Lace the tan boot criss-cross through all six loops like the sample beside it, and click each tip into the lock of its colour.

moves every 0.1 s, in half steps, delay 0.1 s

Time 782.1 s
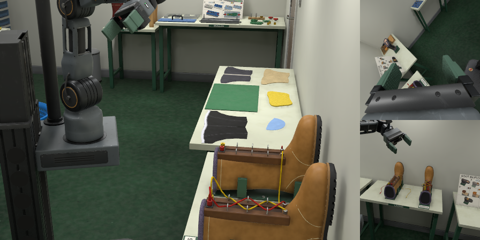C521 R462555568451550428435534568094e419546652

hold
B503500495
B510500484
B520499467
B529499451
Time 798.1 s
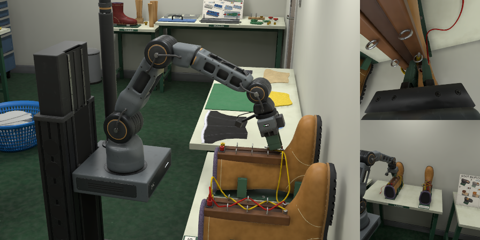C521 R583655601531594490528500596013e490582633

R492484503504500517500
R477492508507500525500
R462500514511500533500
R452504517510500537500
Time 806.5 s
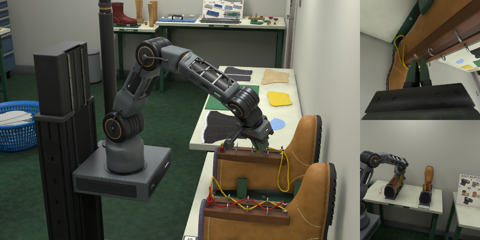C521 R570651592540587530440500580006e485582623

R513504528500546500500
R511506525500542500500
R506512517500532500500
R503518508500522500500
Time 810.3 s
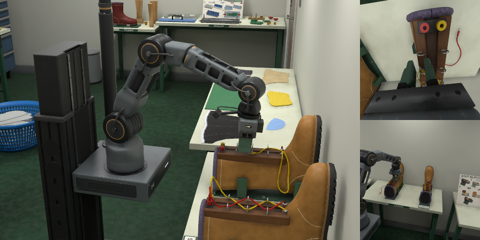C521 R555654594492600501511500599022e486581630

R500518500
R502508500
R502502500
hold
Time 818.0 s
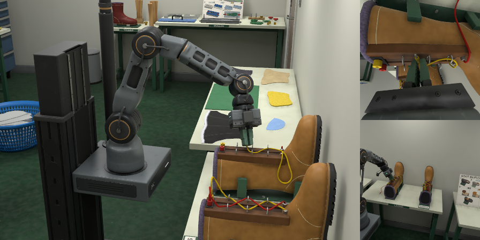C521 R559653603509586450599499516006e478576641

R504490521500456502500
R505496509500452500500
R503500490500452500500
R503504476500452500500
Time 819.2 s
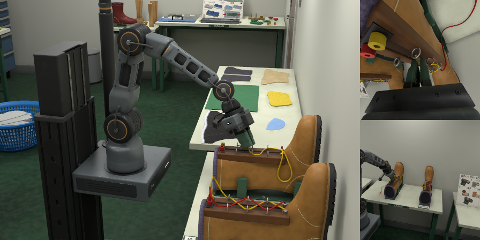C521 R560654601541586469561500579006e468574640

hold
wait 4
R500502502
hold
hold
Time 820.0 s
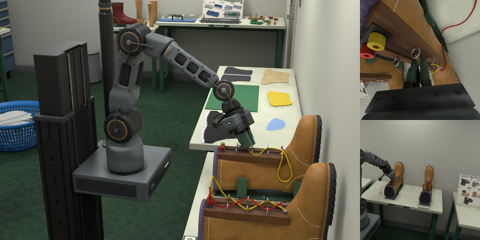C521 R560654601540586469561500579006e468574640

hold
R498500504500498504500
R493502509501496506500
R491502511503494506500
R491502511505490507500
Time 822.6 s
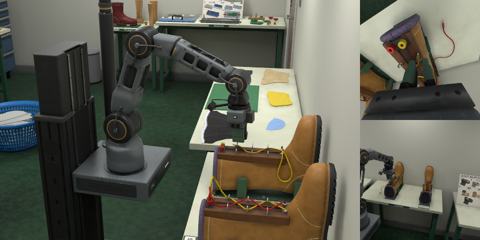C521 R551652609501600500544500590016e474575637

R466510517508518517500
R483514508505510511500
R496520502
R500522498
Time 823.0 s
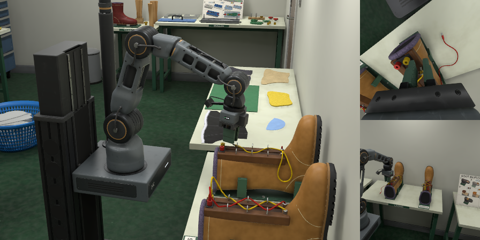C521 R546654612492600504552501586016e474575637

R502518498
hold
hold
R500500498500500500484
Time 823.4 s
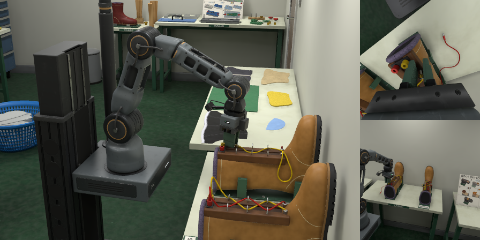C521 R546657612492600504552501586016e476576637

hold
R500500500
hold
hold
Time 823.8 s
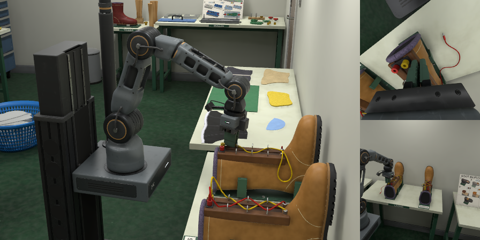C521 R546657611492600504552501586004e476576637

hold
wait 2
R498496502507504511500
R496490504514504522500
R491486505517500528500
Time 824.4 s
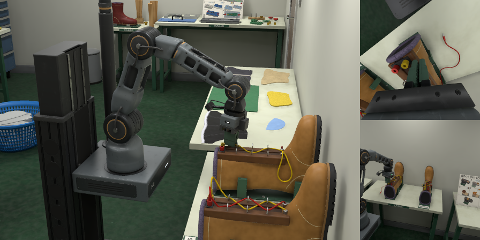C521 R546657612490599506553500585003e477576636

R485482506517492530500
R482478502511476525500
R481478494506460517500
R481476488503446508500
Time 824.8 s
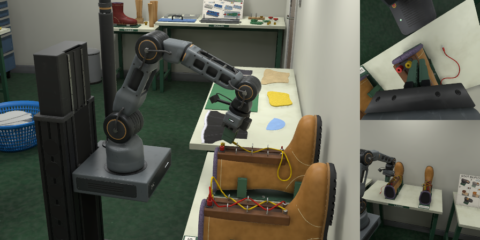C521 R543652612467593514543501591003e484579634

R486476484502436502500
R492478483500432500500
R494482481500432500500
R502490480502432498500
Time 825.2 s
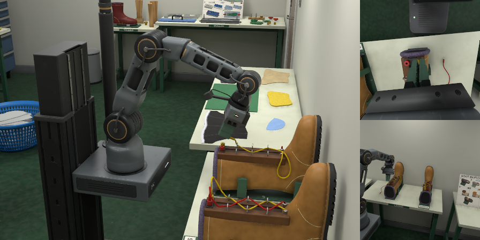C521 R540648609462593501503500600003e482578635

R508498481502434498500
R512502483502434498500
R514502483502432496500
R514500481502432496500
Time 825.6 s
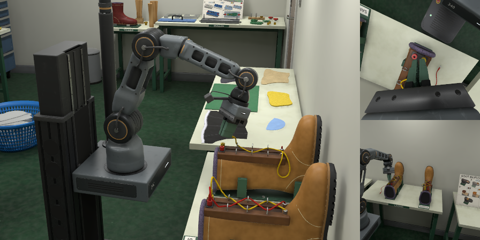C521 R541647605467593485455499589003e480577637

R512500483502434496500
R514502483502434496500
R512502483502436496500
R506506477509450495500
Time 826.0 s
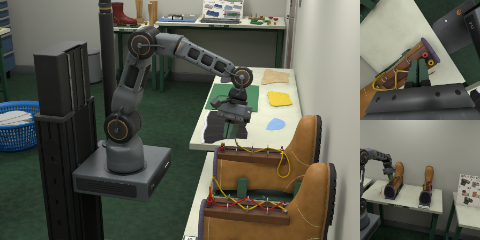C521 R545648601483595473414499551003e475575639

R499514472517466494500
R494520465523480492500
R490524463527490491500
R491526469525494493500
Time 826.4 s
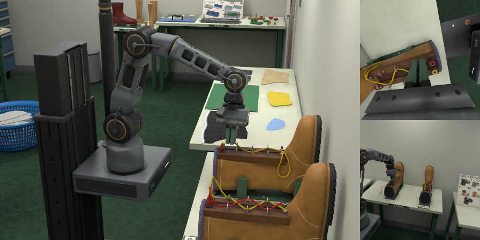C521 R544651595494598483405499530003e474575636

R494524479519496494500
R497524490517498496500
R499522494515500495500
R498516496
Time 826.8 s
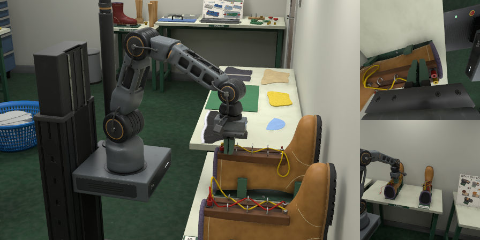C521 R543655591498600496404499528003e475576633

R498510500502500498510
R500504500500500500509
hold
hold
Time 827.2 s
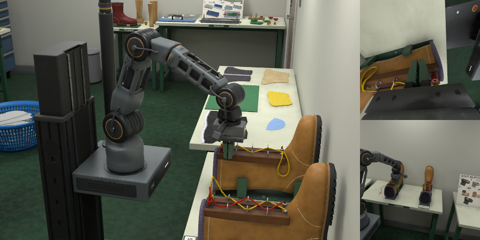C521 R543658591500600500404500528003e475576632

hold
hold
R500498502
R503488510496500502500
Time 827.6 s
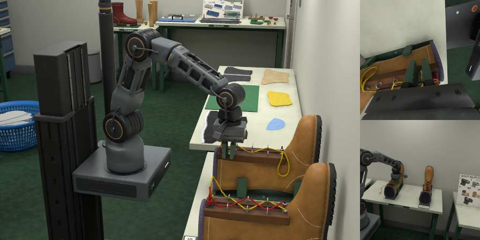C521 R543658590500600500404500528012e476576632

R504476519490500503500
R507478525475500507500
R509484529459500512500
R511488533448500515500
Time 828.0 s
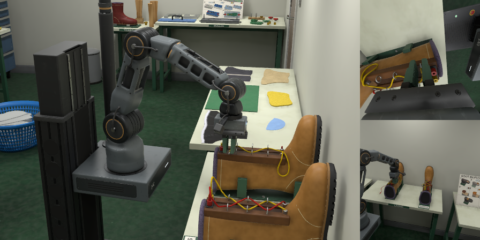C521 R544654594497599490404499528012e474576635

R511488533446500514500
R511486529446500514500
R511486529446500514500
R509486531446500514500
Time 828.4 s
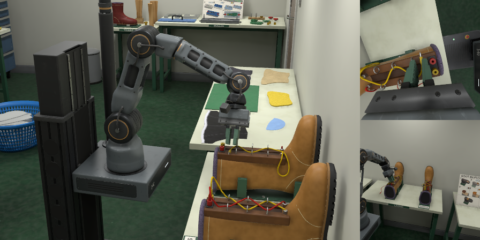C521 R546652601486587453404499528012e476576640

R509486531448500515500
R507488525459502512500
R506490519469502507500
R503494510485500505500
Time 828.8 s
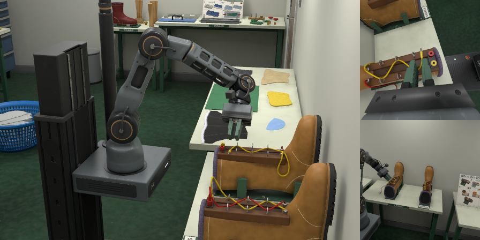C521 R548649607478563425404499528012e483578645

R502498504496500502500
R500500498500500500500
hold
hold
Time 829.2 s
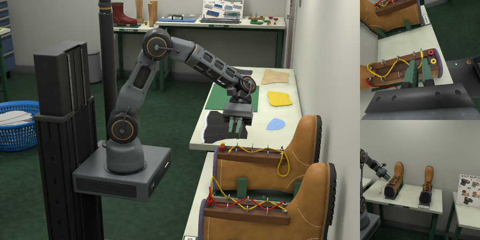C521 R548648608477557421404500528012e485579646

hold
R494504483
R487506466
R483506454
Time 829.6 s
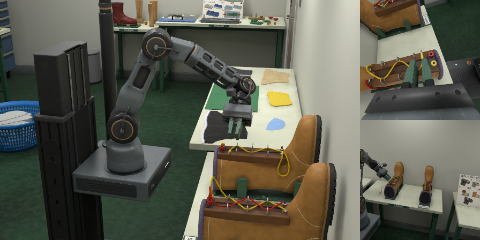C521 R547648606477557421404500528012e485579645

R485508452500498500500
R488514463
R493518475
R495518487
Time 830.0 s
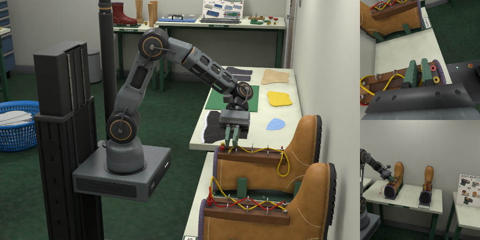C521 R544651597477557421404500528012e483578642

R497518494
R500514498
R502510498
R500506500
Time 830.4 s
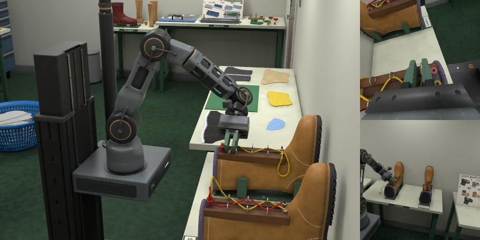C521 R544654596477557421404500528012e485579642

hold
hold
R500504500500500500488
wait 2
R500504500502500500500
hold
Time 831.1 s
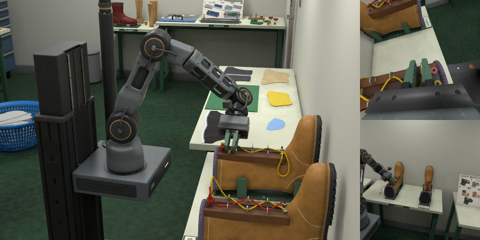C521 R544654596477557421404500528010e485579642

hold
hold
hold
R504488502502502496500
R503470508505504492500
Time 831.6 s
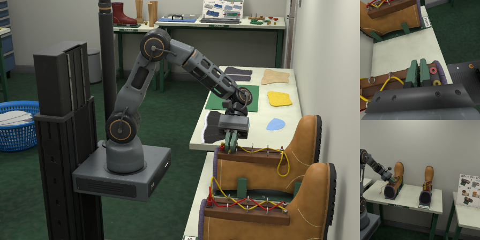C521 R544654596477557421404500528006e485579642

R502460520509508487500
R503462532512514481500
R507470551517522476500
R509478565523526468500
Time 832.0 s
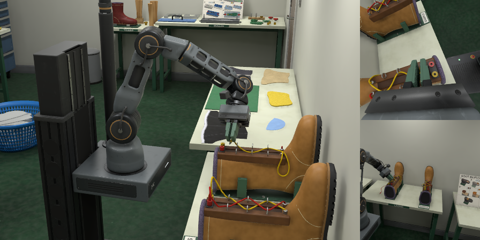C521 R545646601478565428407508536006e480577643

R508482573526528465500
R504484573526528465500
R496480572526530463500
R489476569526530461500
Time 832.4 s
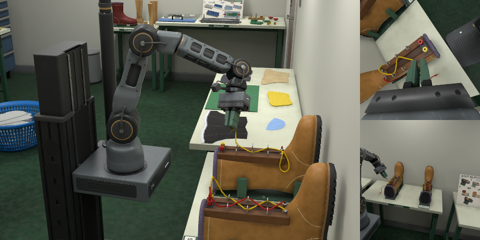C521 R546642619485584447423524560006e472574645

R479472568526530461500
R473472566528530463500
R469470563528530463500
R467468561526530463500
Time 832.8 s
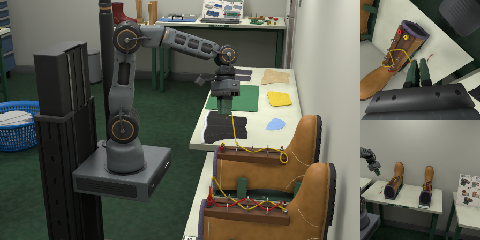C521 R542636631499593464444530578006e461573645

R467466563526530463500
R469466561526528463500
R474472552524526466500
R482478540521522472500
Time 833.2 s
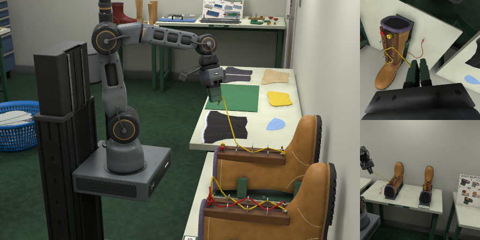C521 R535628646522595480474525593006e440574643

R489484529518518478500
R492490517514514481500
R498504496510510485500
R505516474507508487500
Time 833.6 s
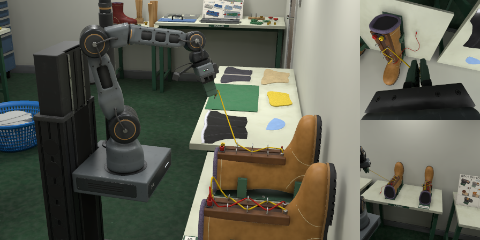C521 R533626650534593487487519597006e434575641

R509528451509510487500
R511538435510512485500
R512544427512514483500
R514544423512516481500
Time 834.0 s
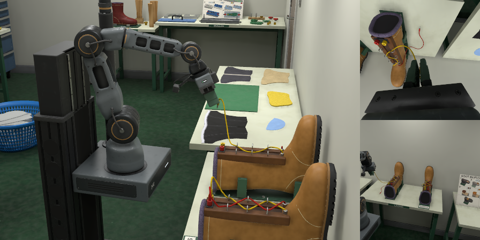C521 R535633639542590490497512599006e430576644

R514544423512516481500
R512542425510514483500
R507536430508510485500
R503526438505508488500
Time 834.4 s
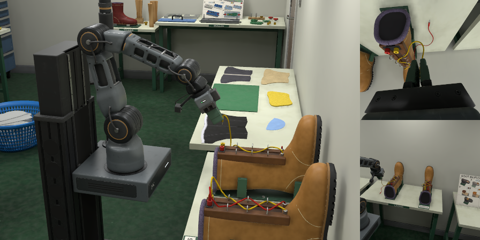C521 R537642623553584493509503600006e433576651

R498520443
R495514449502502498500
R494510457
R494506465
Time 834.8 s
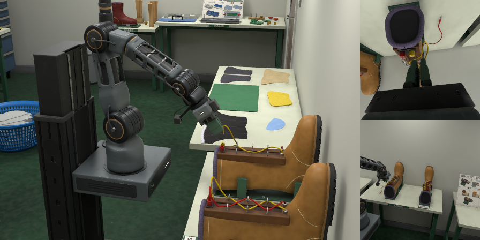C521 R537646611556582494512499599006e439574653

R496504479
hold
hold
hold
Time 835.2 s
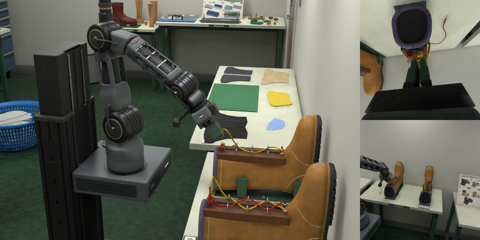C521 R536647608556582494512500599006e441574653

hold
hold
hold
hold
